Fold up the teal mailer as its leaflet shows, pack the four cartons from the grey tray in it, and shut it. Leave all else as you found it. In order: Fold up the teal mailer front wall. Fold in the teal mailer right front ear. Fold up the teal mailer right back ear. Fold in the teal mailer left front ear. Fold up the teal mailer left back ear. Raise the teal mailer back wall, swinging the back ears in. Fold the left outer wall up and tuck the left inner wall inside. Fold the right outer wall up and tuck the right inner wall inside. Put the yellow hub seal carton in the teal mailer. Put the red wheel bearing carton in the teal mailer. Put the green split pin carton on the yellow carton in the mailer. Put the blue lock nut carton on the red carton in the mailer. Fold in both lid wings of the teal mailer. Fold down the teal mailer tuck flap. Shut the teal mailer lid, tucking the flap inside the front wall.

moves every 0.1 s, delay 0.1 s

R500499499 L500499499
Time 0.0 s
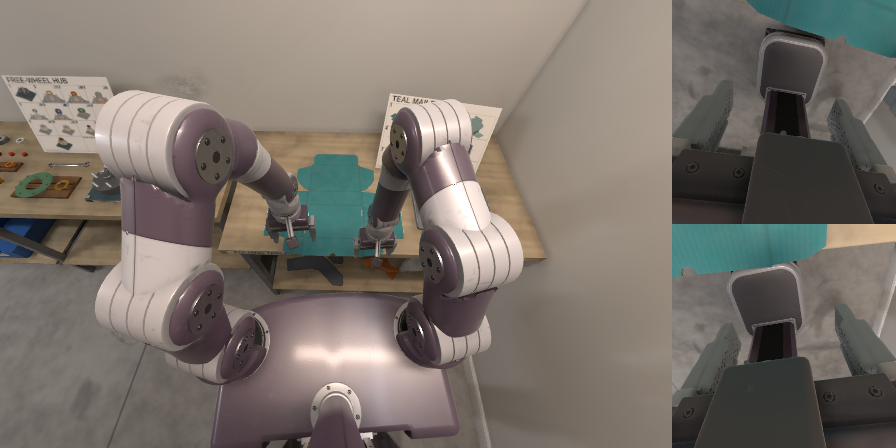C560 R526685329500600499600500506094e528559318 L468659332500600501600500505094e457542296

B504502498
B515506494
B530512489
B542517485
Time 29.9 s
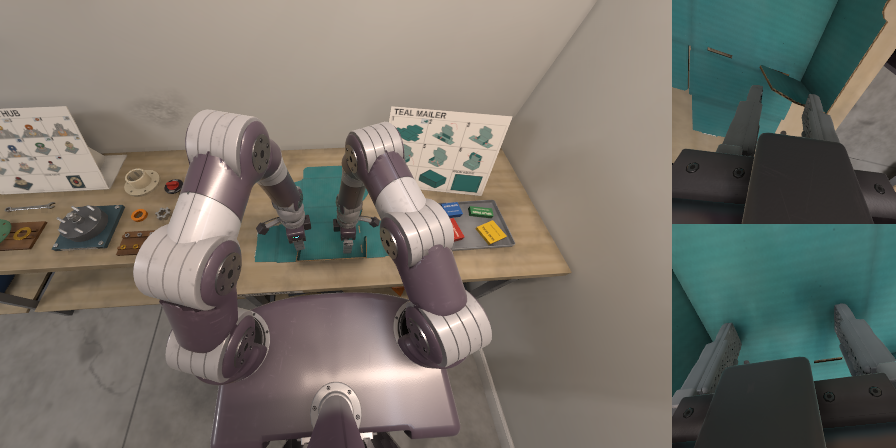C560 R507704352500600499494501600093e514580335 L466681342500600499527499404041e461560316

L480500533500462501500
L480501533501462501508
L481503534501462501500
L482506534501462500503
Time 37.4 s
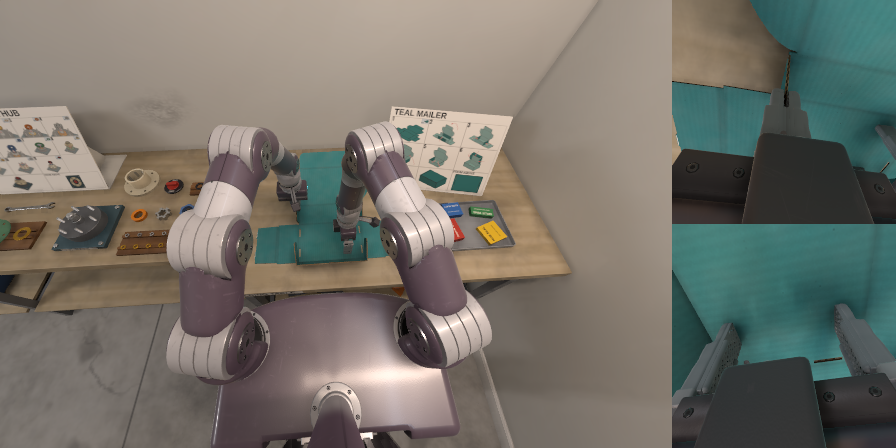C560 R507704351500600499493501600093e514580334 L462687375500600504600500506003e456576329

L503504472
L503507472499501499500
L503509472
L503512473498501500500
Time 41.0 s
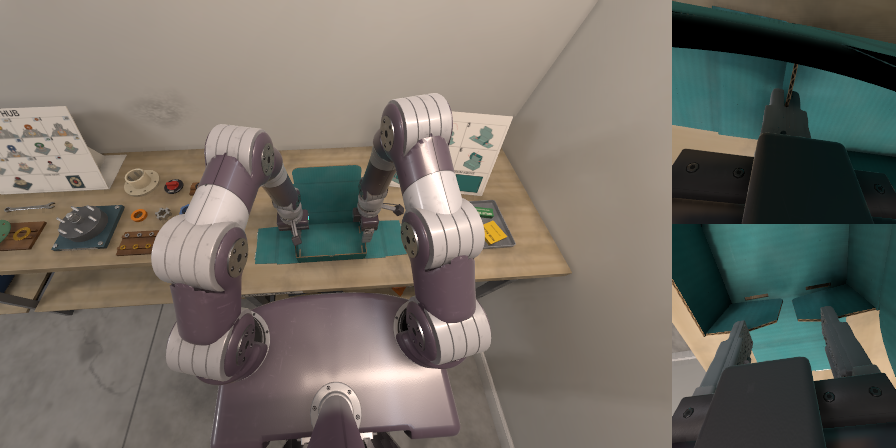C560 R521686351500600499492501600069e527563328 L463694353500600506600500506003e459572324

hold
R501505501
R501505500
hold
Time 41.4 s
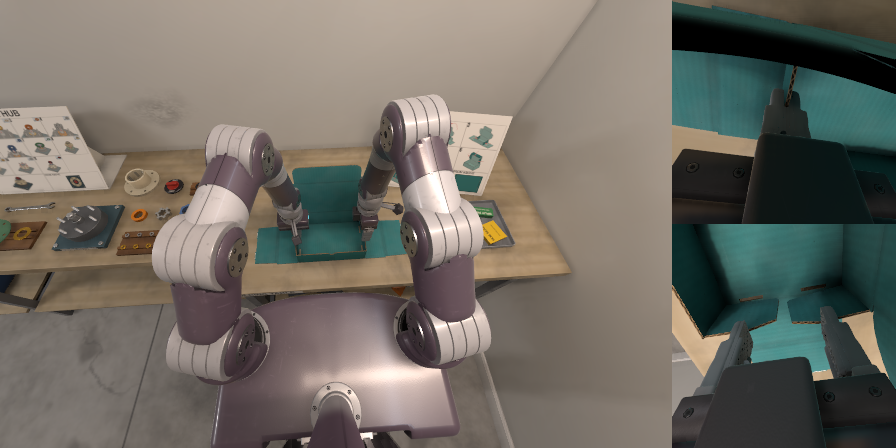C560 R522687353500600500493500600068e527564330 L464694353500600506600500506003e459572324

hold
L500499499499500500517
R500505500500500500495 L500494499499500500518
R500506499 L500478499500500500500
R500506499 L496465499500500500514
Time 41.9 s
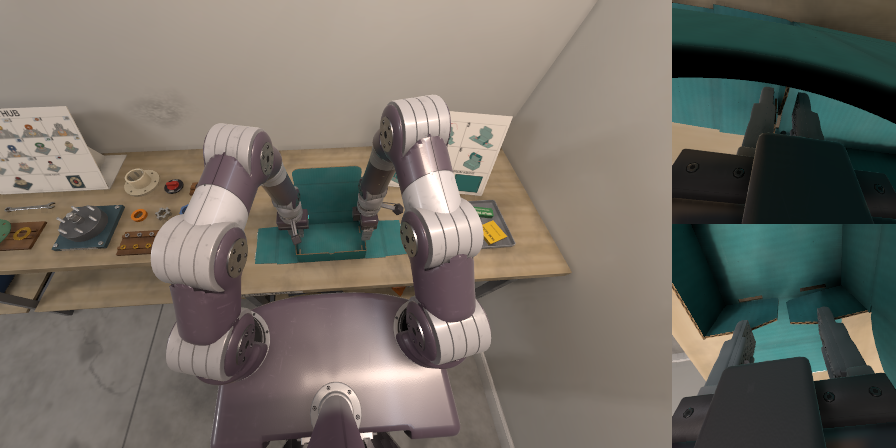C560 R521687353500600500493500600063e527564330 L463692353500600505600500506021e459572324

L481472495499500500500
L466487492497499500515
L454499491496499500500
L449507492496500500504
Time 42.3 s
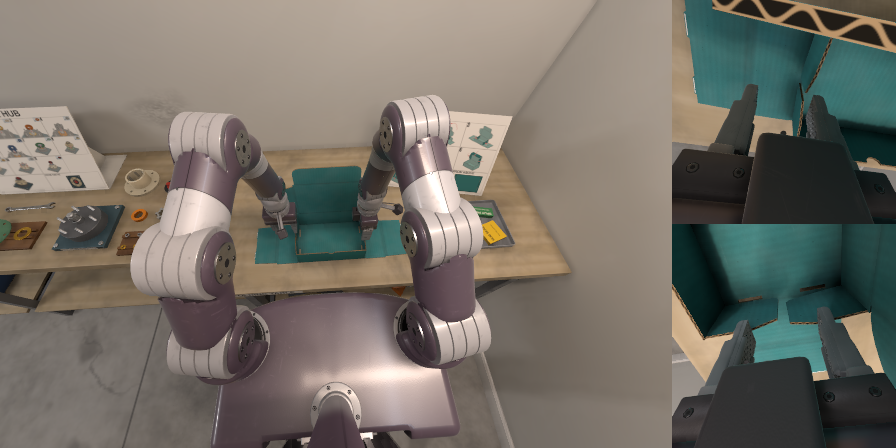C560 R521687353500600501493499600063e526564330 L453683351500600503600500507050e452563319

L448513493496500501500
L448517495497499502500
L448520496497499502500
L451522498497500502500
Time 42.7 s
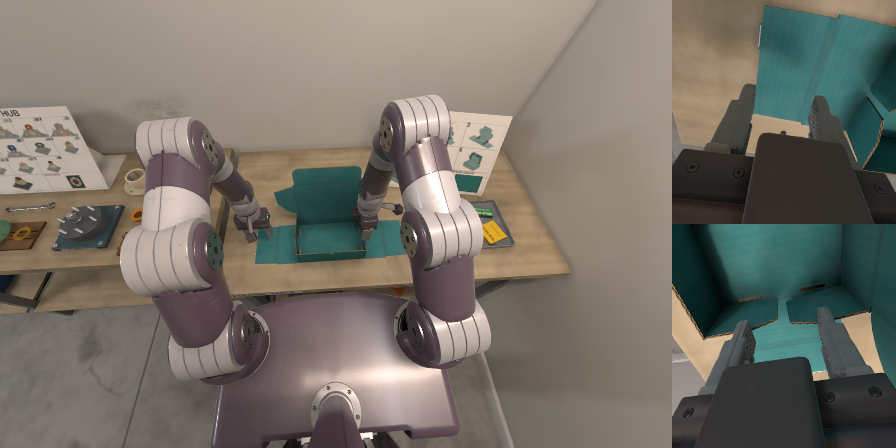C560 R522687353500600501493499600063e527564330 L431689349500600498600500507054e438567321

L459523499498500503500
L469522499498500503500
R501506499 L483519499
L495515500
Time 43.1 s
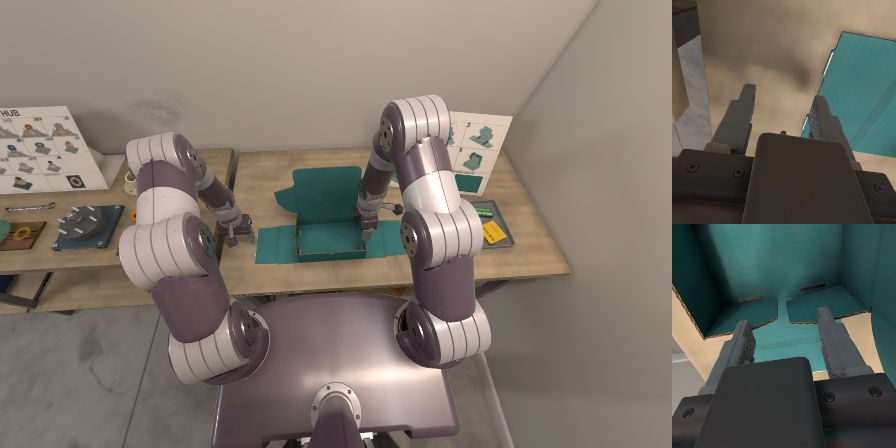C560 R522687353501600501493499600063e527564330 L415699348498600494600503507054e426577324

L500508500
L501502500
hold
hold
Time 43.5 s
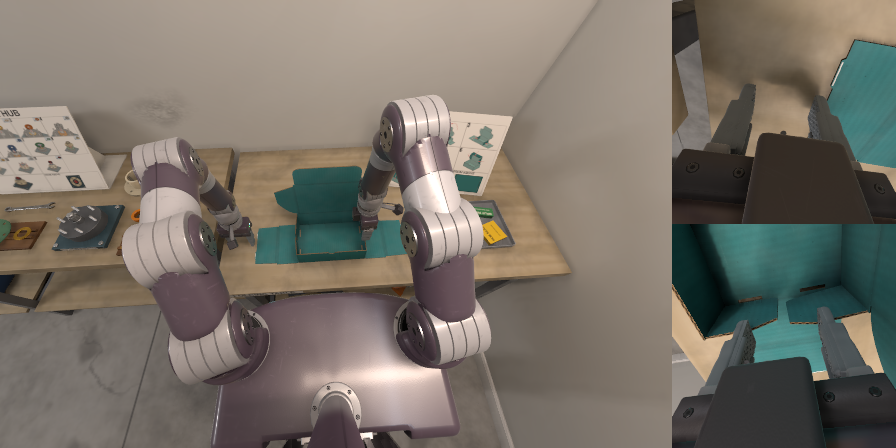C560 R522687353500600501493499600063e527564330 L414702348497600494600503507054e425580326

L500500500
L501504500
L502507501501501500500
L502505501
L502502500500500500500
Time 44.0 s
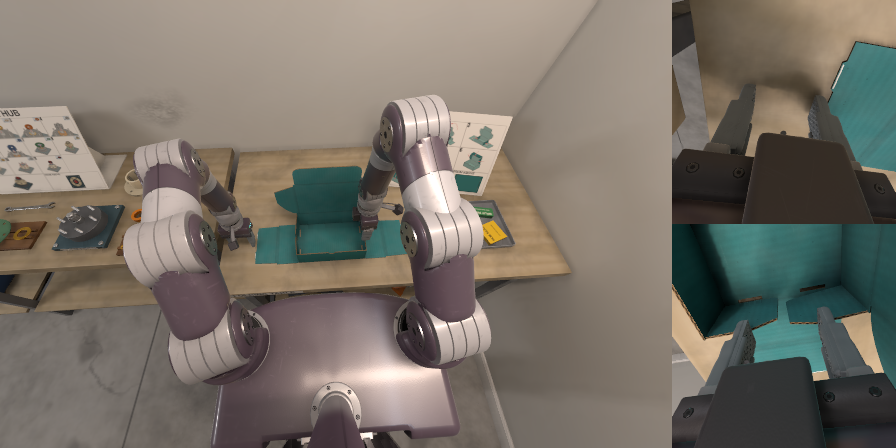C560 R522687353500600501493499600063e527564330 L414704348497600495600503507054e425582326

hold
L501501500
hold
hold
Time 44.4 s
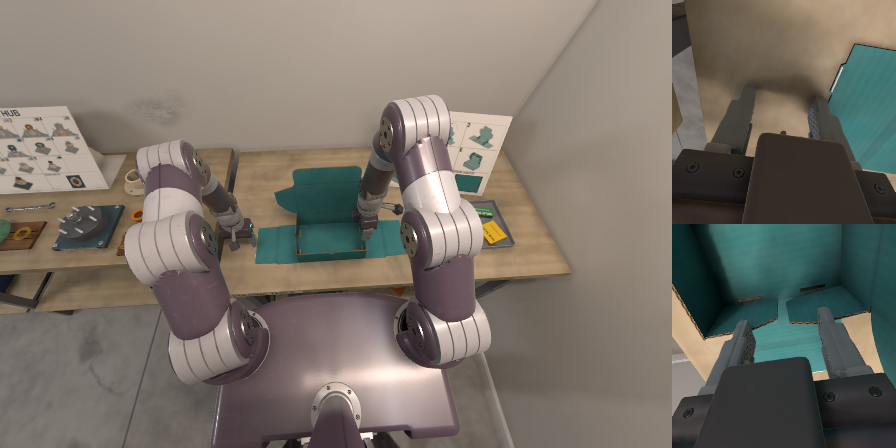C560 R522687353500600501493499600063e527564330 L415704349497600495600503507054e425582327

hold
L504499500
L508497500
L507493500500500498500
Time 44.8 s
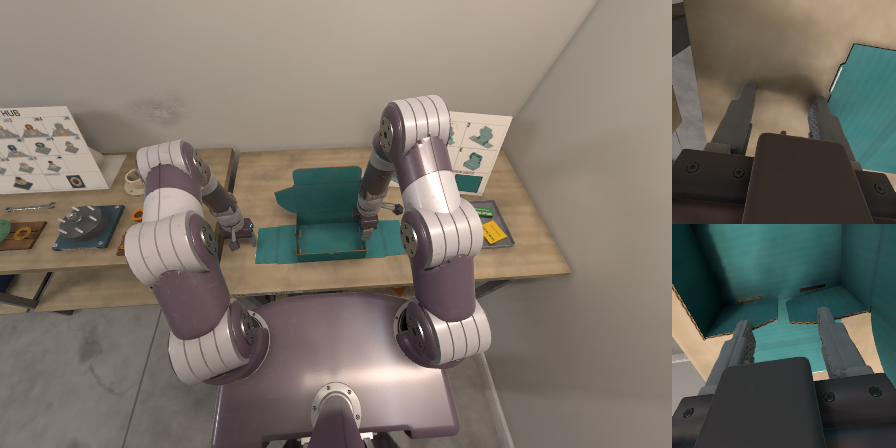C560 R522687353500600501493499600063e527564330 L415704349497600495600503507054e425582327

L504489500500500494500
L504489499501500488500
L504491500501500484500
L505492500501500481500
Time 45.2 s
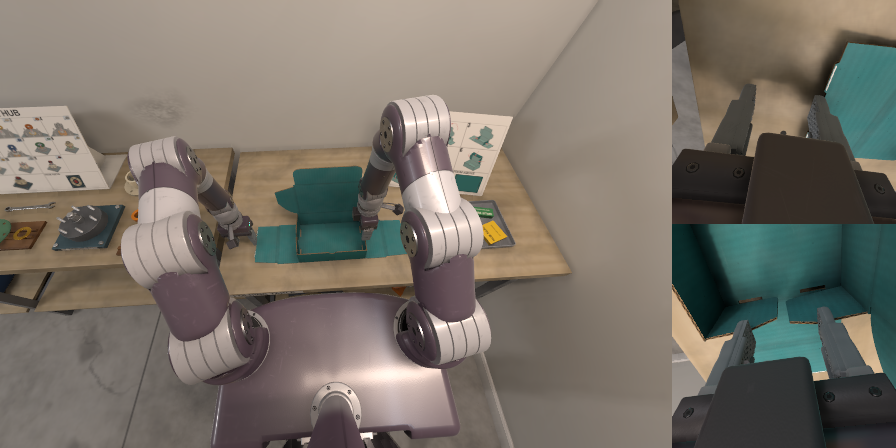C560 R522687353501600501493499600063e527564330 L417701349506600495600494507053e423580325

L507492501502500480500
L511491501502500480500
L515490501502500482500
L522490502502499487500
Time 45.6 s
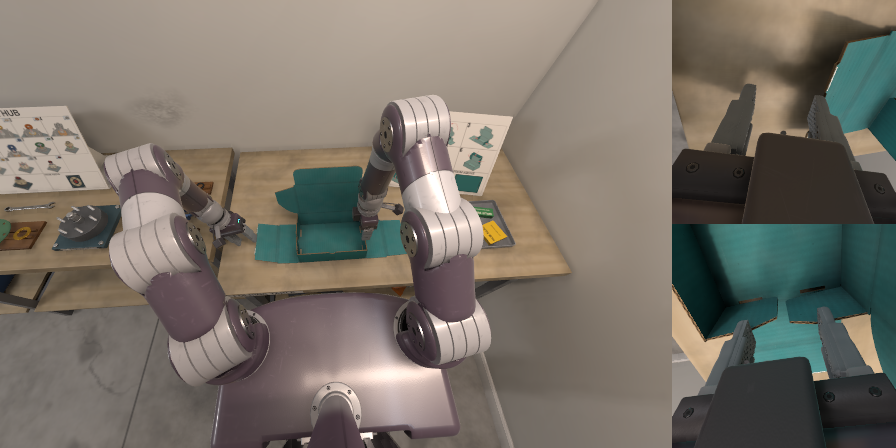C560 R522687353501600501493499600063e527564330 L419697349534594497594466506053e415582322

L529491502502499492500
L534494503503499496500
L537498502502499499500
L534495502501499501500
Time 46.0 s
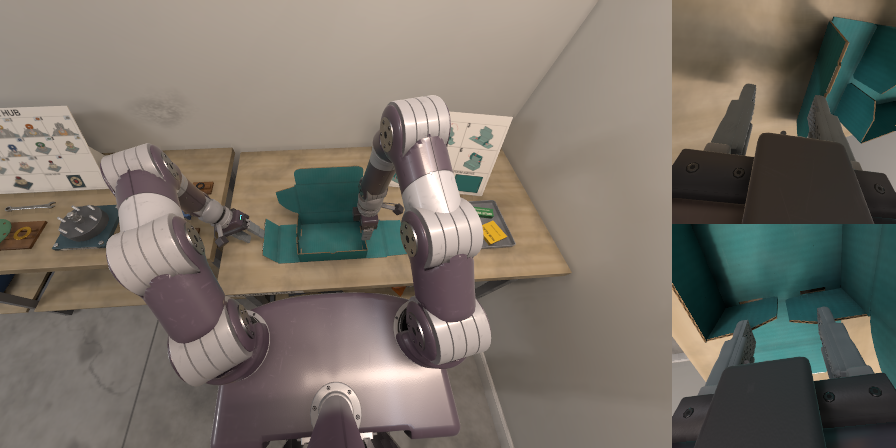C560 R522687353501600501493499600063e528564331 L429692351548588501588452506054e416580322

L528484503
L525480502501500501500
L526484501
L527488501
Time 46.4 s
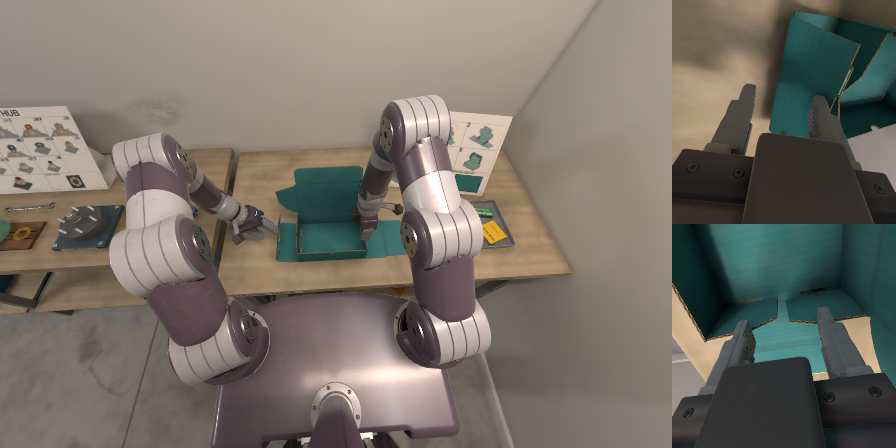C560 R522687353500600501493499600063e527564330 L442688351547588503588453506054e425574321

L529492501
L532496502
L534500502
L531506502500500501500
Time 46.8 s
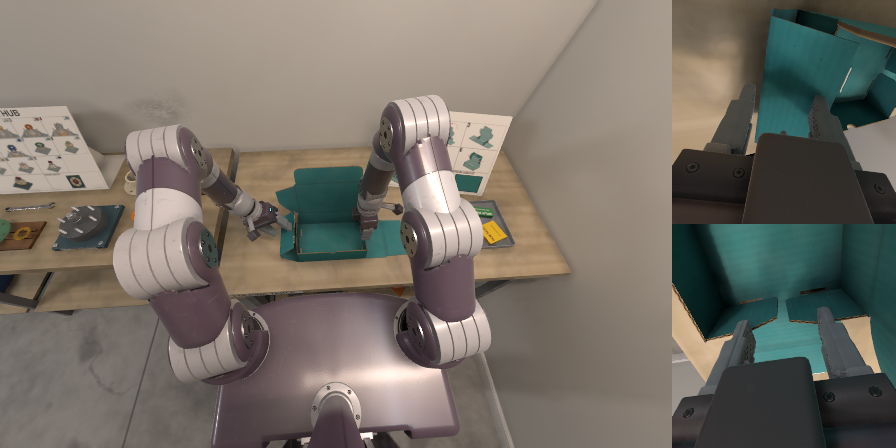C560 R522687353500600501493499600063e527564330 L454684352546589503588453506054e434570321

L526511501500500503495
L519515500499500509500
L512515499498500514493
L509520499498500517500
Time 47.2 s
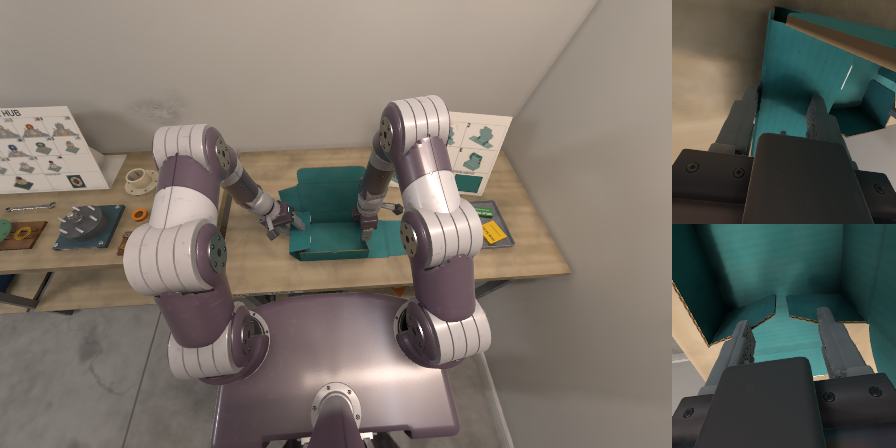C560 R522687353501600501493499600063e527565331 L464686353539592504592461506049e443569323

L508524498498500517500
R502501502500500500500 L502500502500500499500
L502499502500500494500
hold
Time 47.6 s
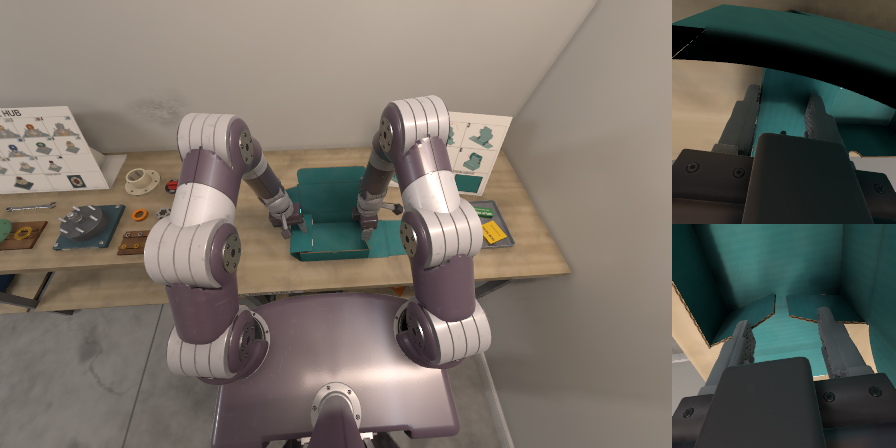C560 R521687353501600501493499600063e527564330 L464687352521598501597479507046e450567324

L501501500
hold
hold
hold
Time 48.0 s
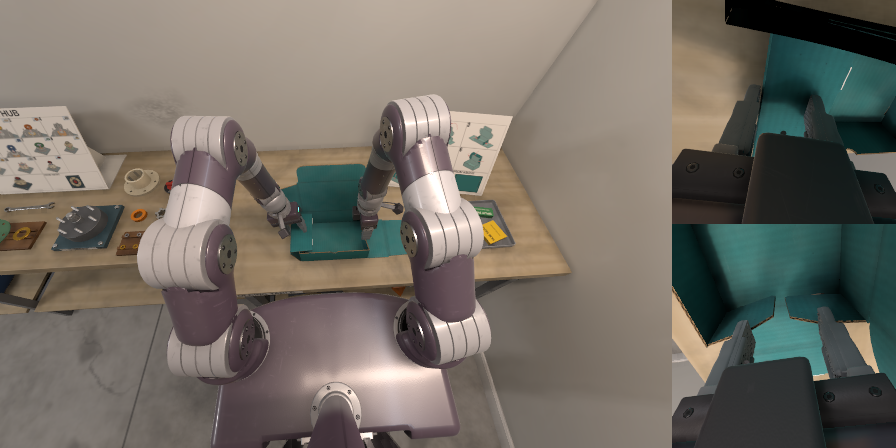C560 R522687353501600501493499600063e527564329 L464687353523597502597477507045e449567323

R501504499
R502506499
R504507499
R505508499
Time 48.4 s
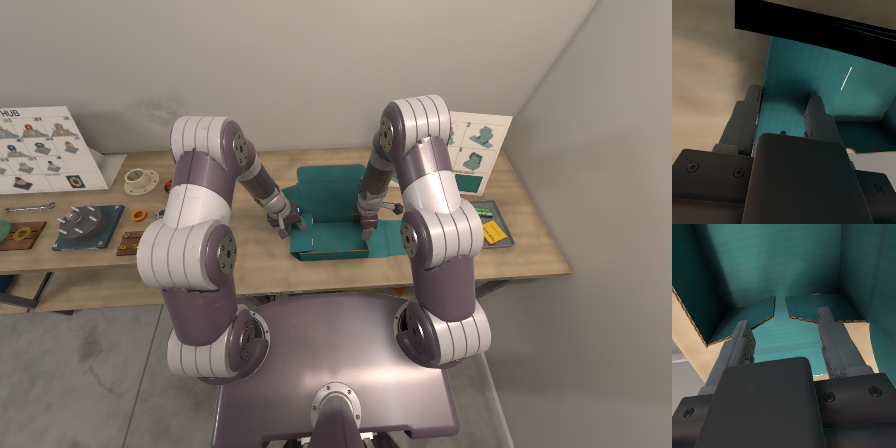C560 R522687353501600501493499600063e527564330 L464687353523597503597476507045e449567323

R506509499
R507509499
R506509499
hold
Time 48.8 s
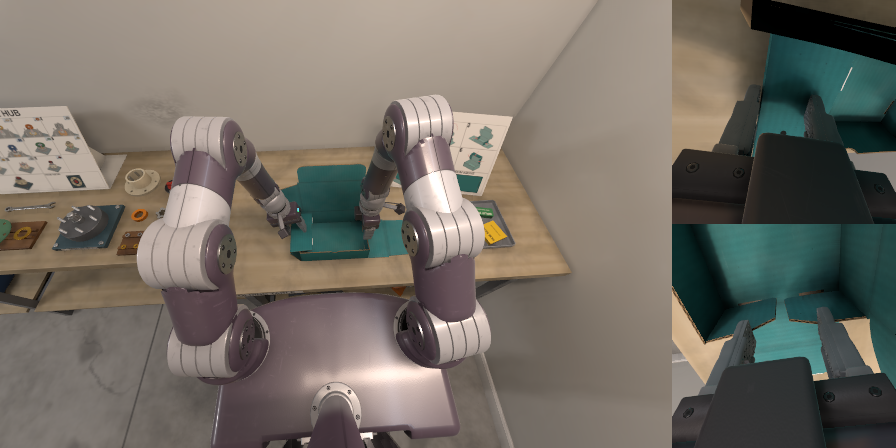C560 R523687354500600502493498600062e528564330 L464687353524597503597476507045e450567324

hold
hold
L502501500500501493504
L503502501500502486507
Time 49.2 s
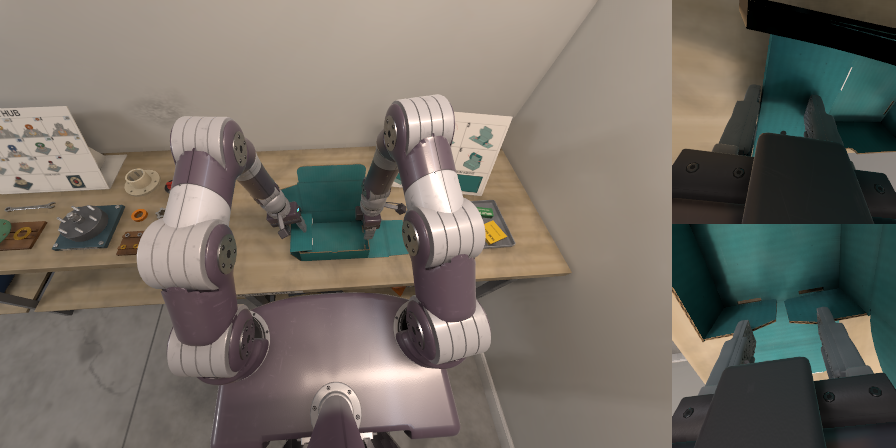C560 R524687354500600502493498600062e529564330 L464687353523597503597476507045e449567323

L505502503501501485500
L509501503501501488500
L512501503501501493500
L512502502500500497500
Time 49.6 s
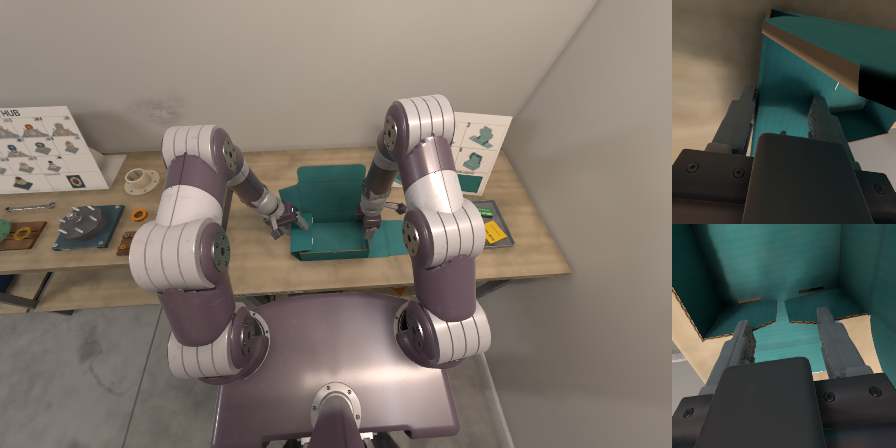C560 R524687354501600502493498600062e529564330 L466687354542591503591458505053e443572324

L509501501
hold
hold
hold
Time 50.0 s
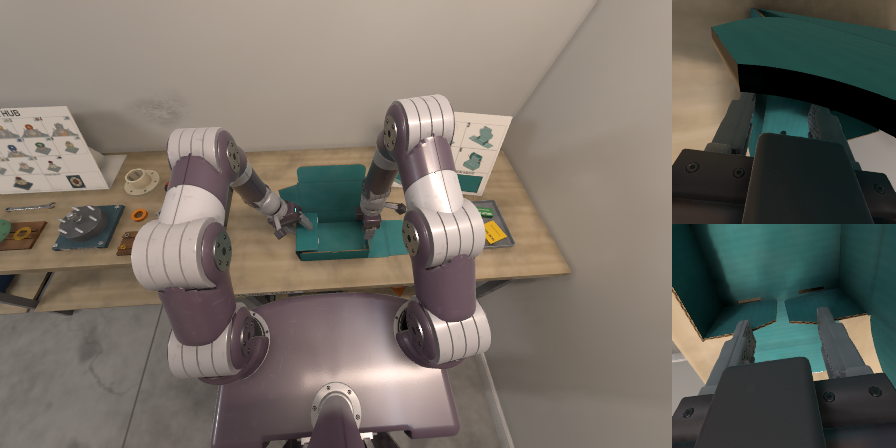C560 R524687354501600502493498600062e528564330 L469688354544590503589456505053e444573324

L502504500499500506497
L503507500499500513494
L503509500499500516500
L502510501499500515496
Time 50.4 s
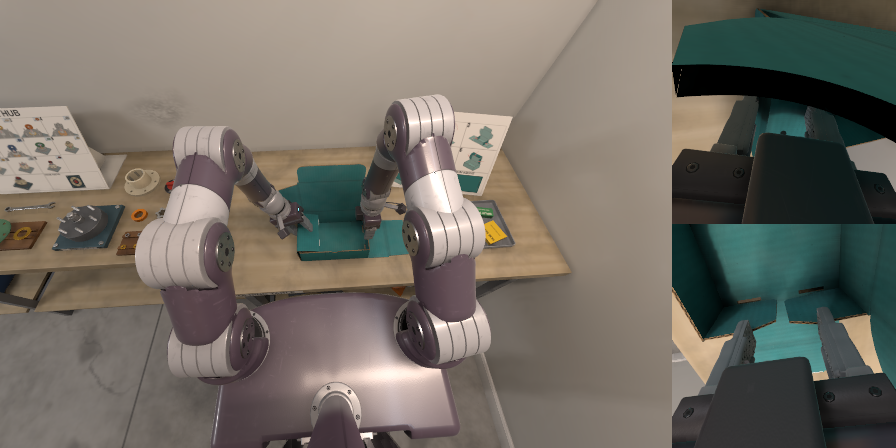C560 R524687354501600502493498600062e529564330 L470689354536593502593464505047e448572325

L500510500499500515500
L500509500499500515500
L500506501
L501503501500500503500
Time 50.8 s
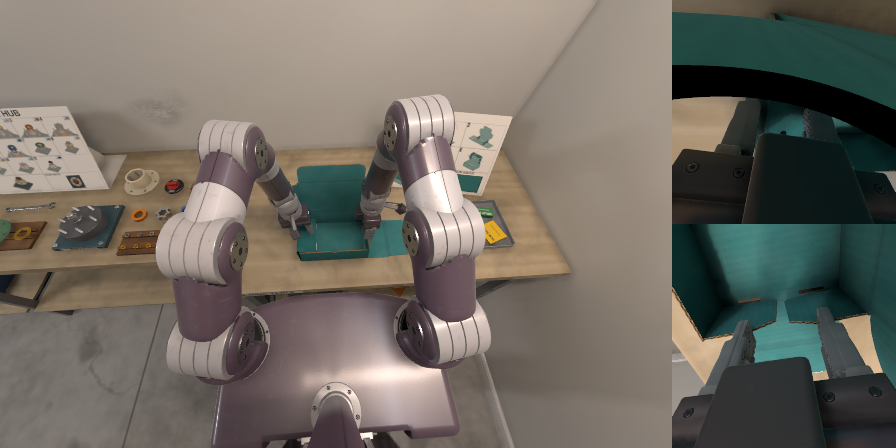C560 R524687354501600502493498600062e528564330 L469693354515599501599485505043e457572327

hold
hold
L499503499499499506495
L498506499499500511490
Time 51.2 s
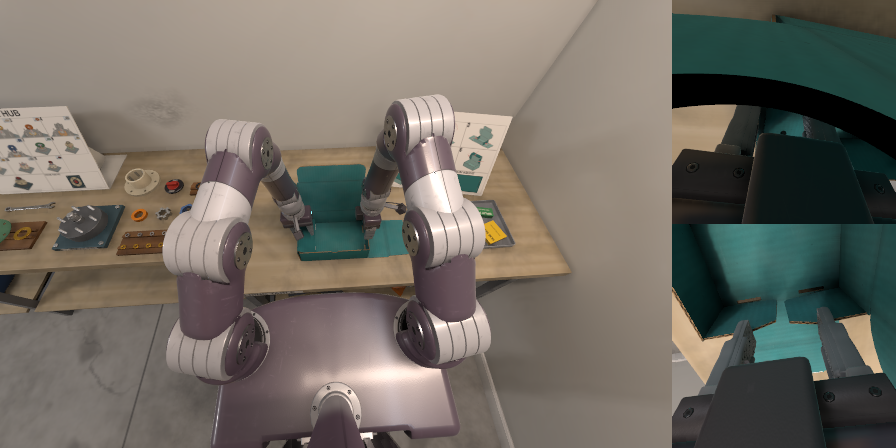C560 R524687354501600502493498600062e528564330 L470693355512599501599488505043e458572328

L497508500500500513500
L497508500501500513500
L495506501505500512500
L494505501509501509500
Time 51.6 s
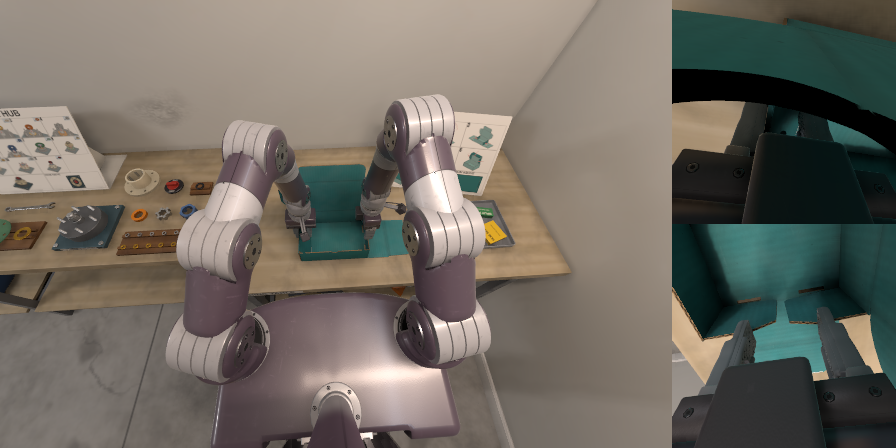C560 R524687354501600502493498600062e528564330 L468696354495600501600505505033e465574329

L494504501511501508500
L493503500511501507500
L494503500512502506500
L495504500512503505500
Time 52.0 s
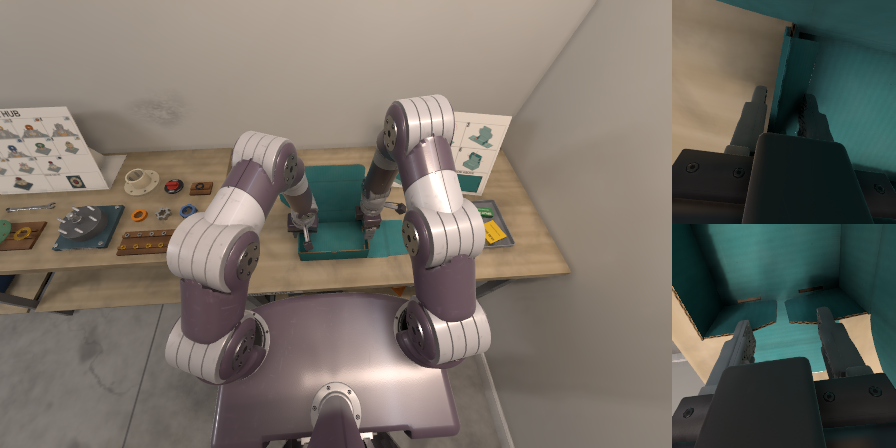C560 R523687354500600502493498600062e528564330 L466697355484597516599515506034e467576323

L496503500512502504500
L496503500512502504500
L496502500512502504500
Re499507505 L496502500512503503497e498512478
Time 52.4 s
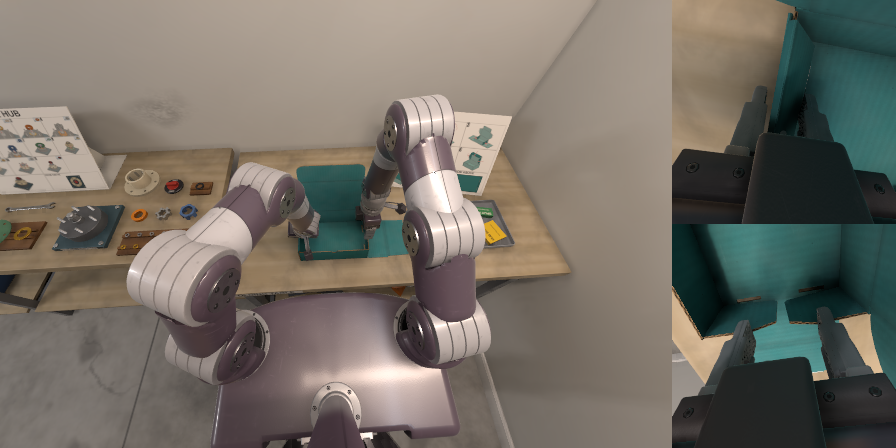C560 R524687354500600502493498600062e528564331 L466698355481592535598519506034e467582310

Re499506505 L496501500512503502500e498511482
L497501500512502502487e498509486
L496501500507501502500
R500500501500500500500 L500500501499500500500
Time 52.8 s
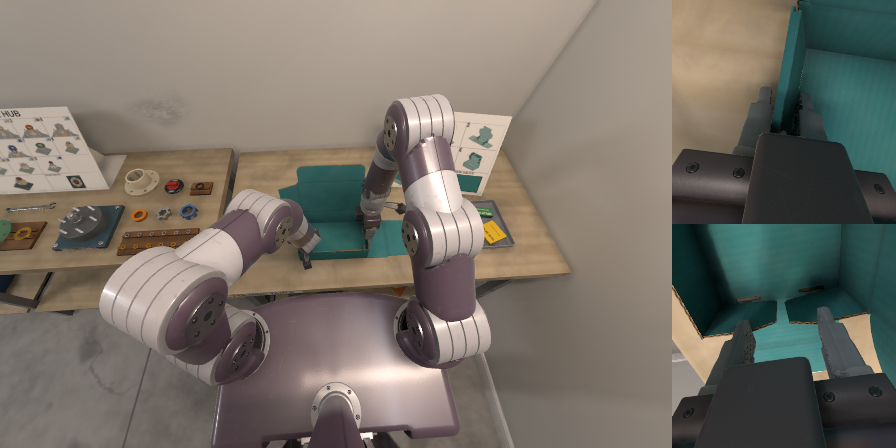C560 R524687354501600501493499600063e528564331 L465698355481584552598519505023e465586301

L500500501497499501500
hold
L499501499500499502496
hold
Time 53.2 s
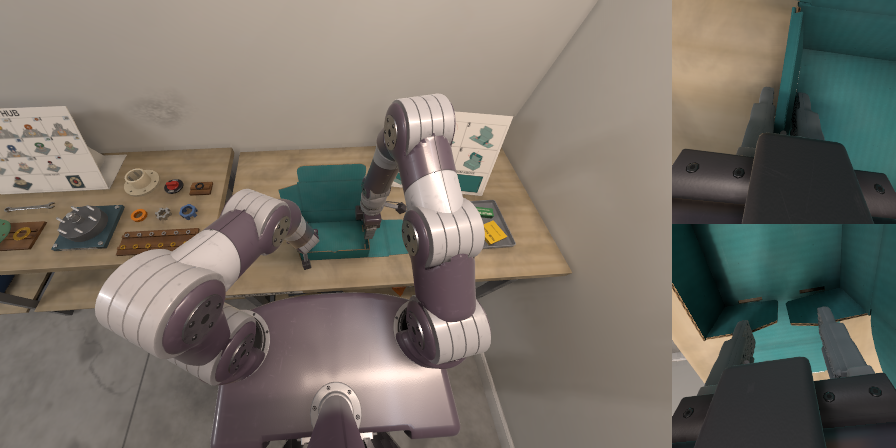C560 R524687354501600501493499600063e528564330 L465698355482584551598518505021e465585300

L499500499
hold
hold
L498501499502499504500
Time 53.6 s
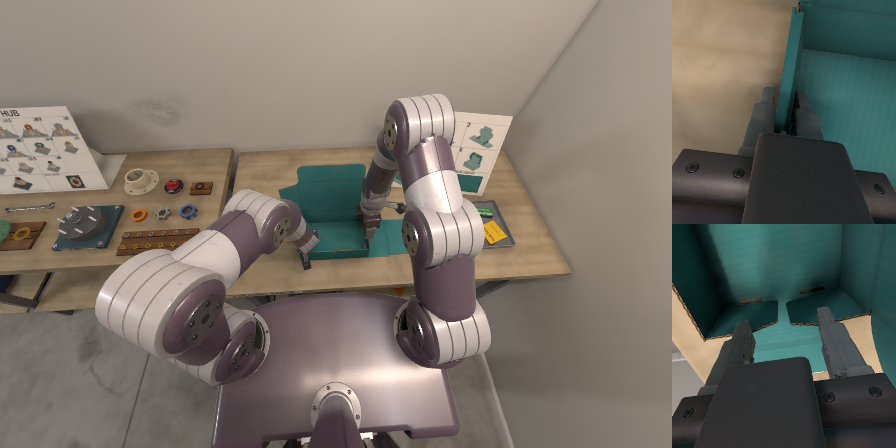C560 R524687354501600501493499600063e528564330 L465698355483584551598517505020e465585301

L497503499503499506500
L497506499503499505500
L497510499
L497513499e507513507
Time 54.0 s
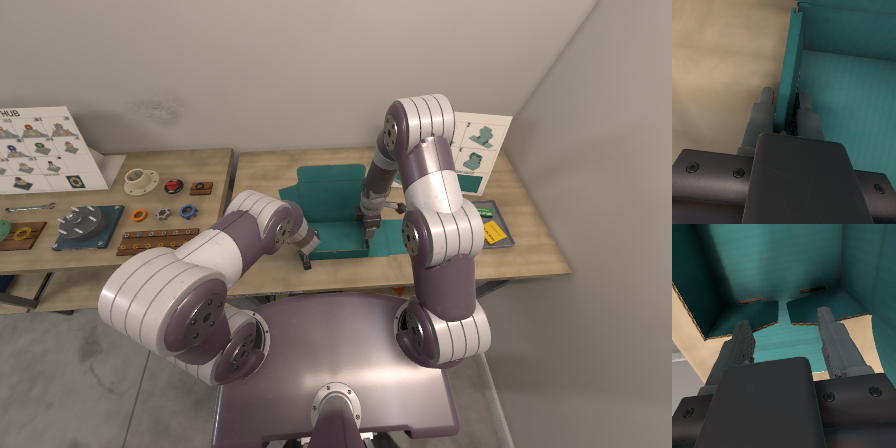C560 R524687354501600501493499600063e528564330 L465698355481583552598520505021e466586301

L497515498e509513510
L497516498e509513510
L497516498e509513509
L497515498e509513509
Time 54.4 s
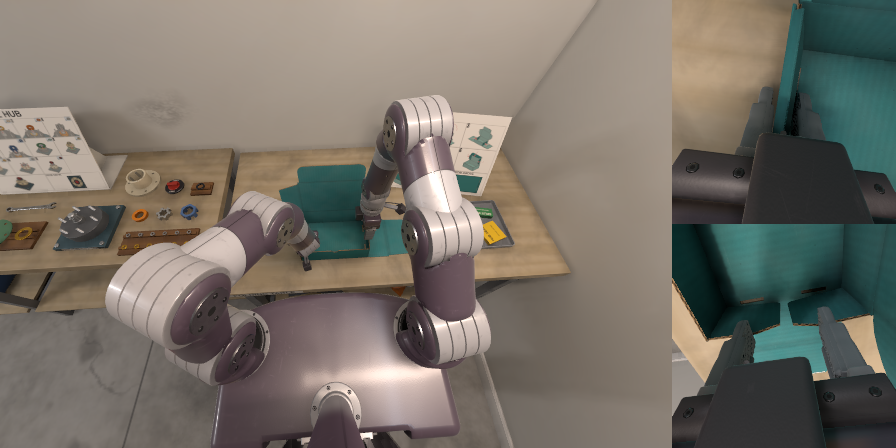C560 R524688354501600501493499600063e528565331 L465700356482582554598519505022e466588303

L497515498e509514509
Le509514508
hold
hold
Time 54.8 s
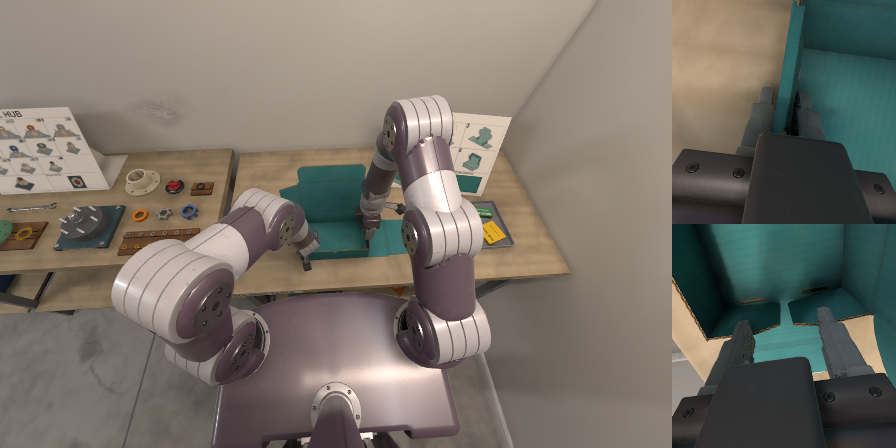C560 R524688354501600501493499600063e528565332 L465701356482583553598519505022e467588305

hold
hold
L496514498500499505509
L495513498
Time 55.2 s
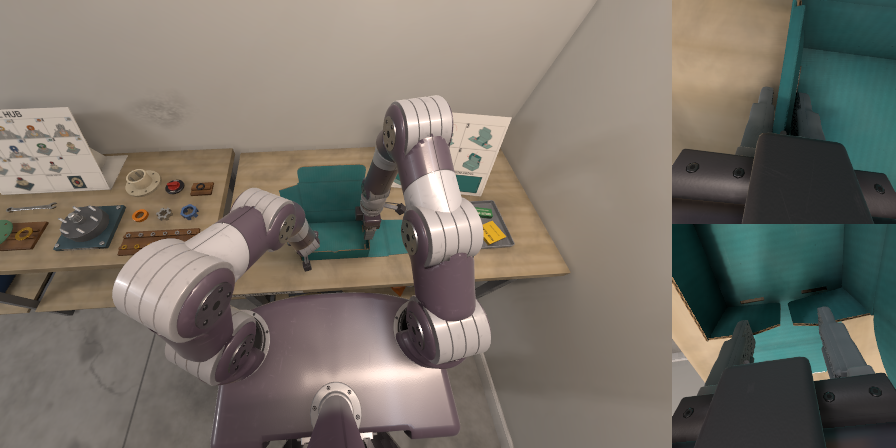C560 R524688354501600501493499600063e528565332 L465701356481583553598519505022e467588305

L494513499501499504507
Re500500499 L494512499e503511505
Le504512506
hold
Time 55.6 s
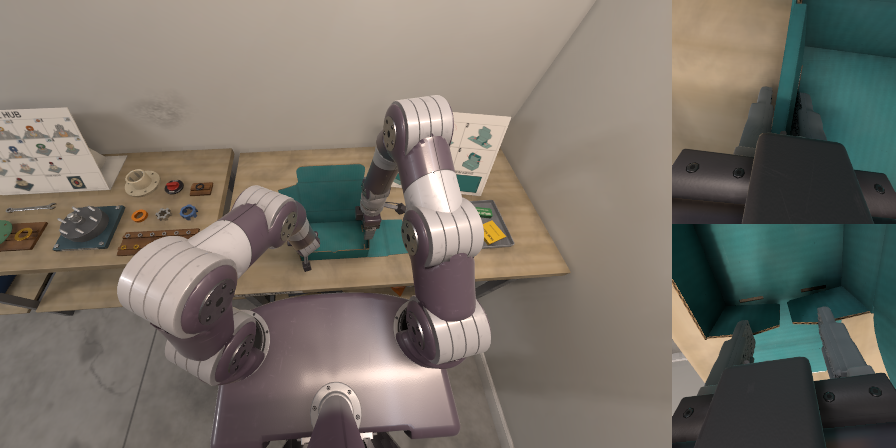C560 R523688354500600501493499600063e527565331 L464701356480583552598520506024e467588306

hold
R499494500 L496505499502499503504
R499488500 L498500499
R499482500 L498498499
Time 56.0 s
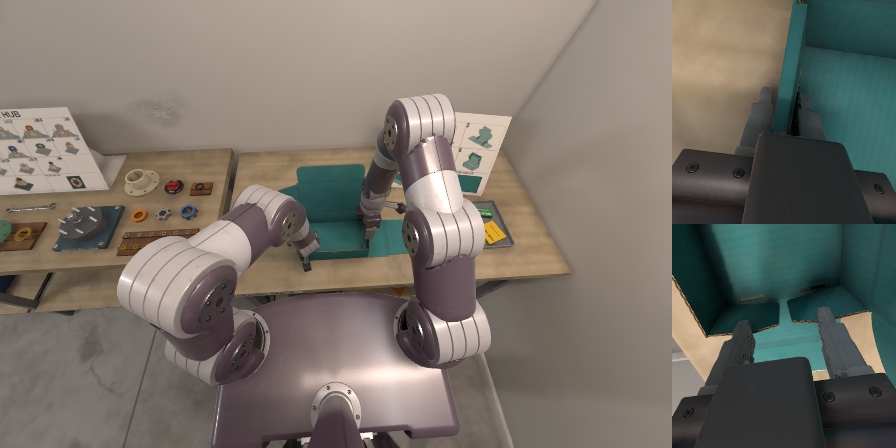C560 R524686354500600501493499600063e528564330 L465701355480583552598519506023e467587305

R500479498
R500486498 L498500499501500504500
L498501499
R500500500
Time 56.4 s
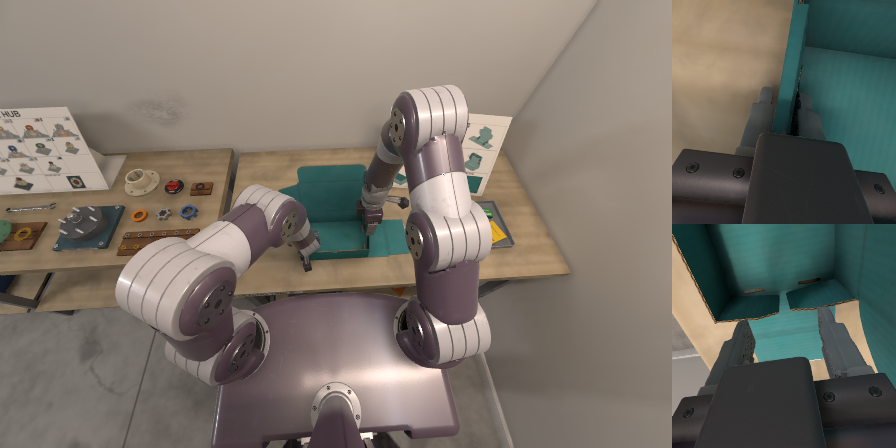C560 R524680354501600501493499600063e529558326 L465701355480583552598520506023e467587305

hold
L498500499 B501501500
B504508500
B508520500
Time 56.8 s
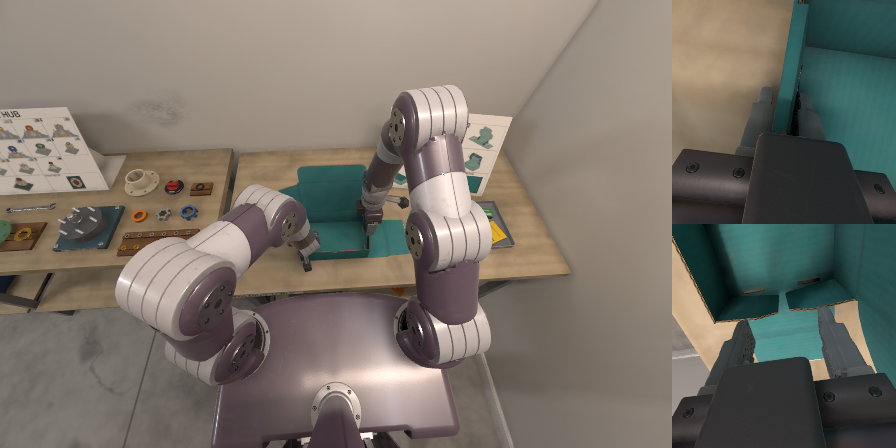C560 R524680354500600501493499600063e529558326 L465701355480583552598520506023e467587304

B511527500
B510523500
B505512500
hold
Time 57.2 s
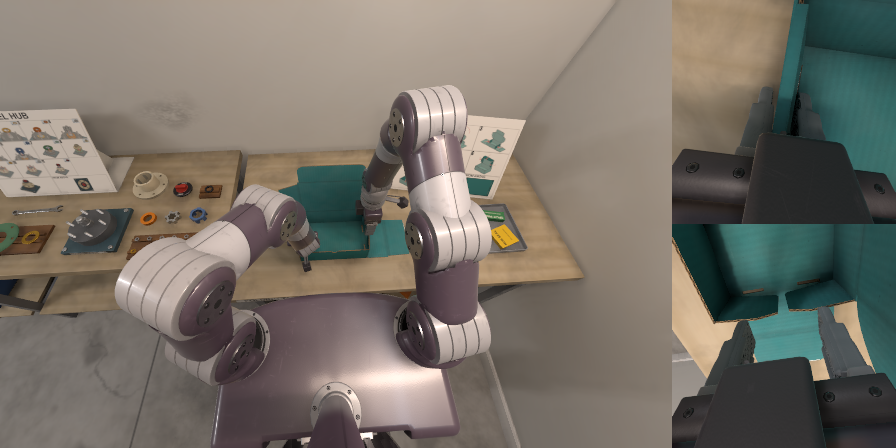C560 R525680353501600501492499600063e532558325 L466701354481583552598519506023e471587303

hold
hold
hold
hold
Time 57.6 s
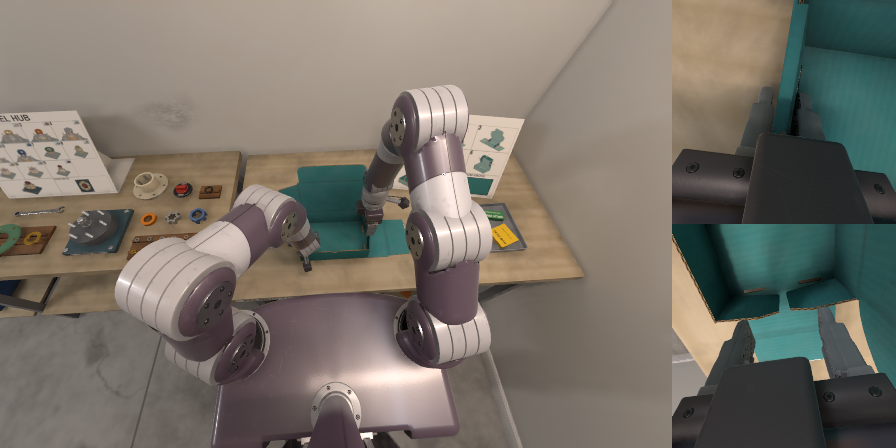C560 R523680354500600501493499600063e528558326 L464700355480583552598520506023e466587305

hold
hold
hold
hold
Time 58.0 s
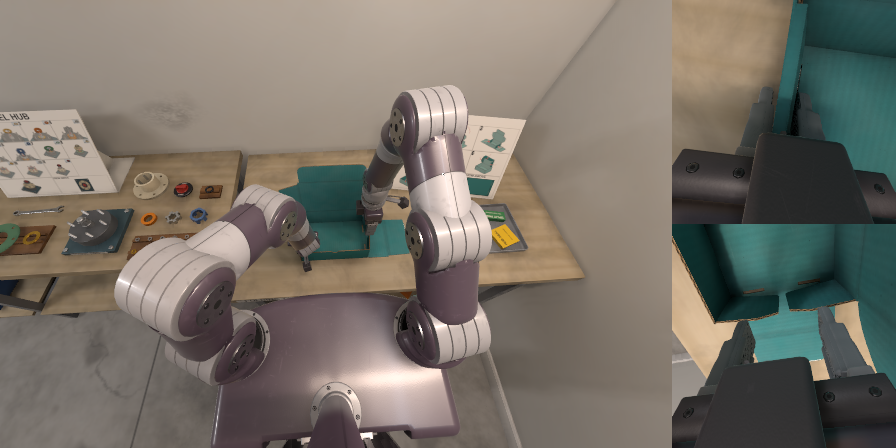C560 R524680353501600501493499600063e529558326 L465701355481583552598519506023e467587304

R512501500500515500497 L500504499500500500500
R523503501500530501496 L500508499
R527504501500535501500 L500507499
R528505501499536500500
